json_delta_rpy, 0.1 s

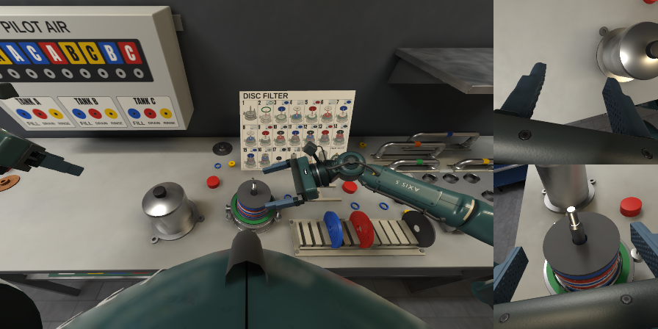R 409 -61 149, 1 91 -41, 100 0 2, 108. L 379 398 271, 38 -18 -91, -42 -91 0, 61. Base. Head 0 47. Camera 109 0 560, 68 0 -73, 0 -100 0

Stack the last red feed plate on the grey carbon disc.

{"right": {"position": {"x": -5.8, "y": -18.9, "z": 0.8}, "rotation": {"roll": -6.0, "pitch": -0.1, "yaw": 0.0}}}
